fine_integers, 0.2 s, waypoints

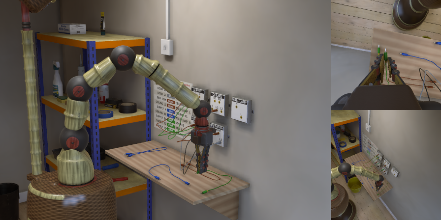R 393 -438 109, -2 -1 -100, 14 99 -1, 10. Base. Camera -1266 -1382 854, 80 55 -24, 57 -82 0
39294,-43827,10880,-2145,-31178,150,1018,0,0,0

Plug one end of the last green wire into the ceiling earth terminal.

39265,-43900,15399,2343,-31047,147,0,-5,1,0
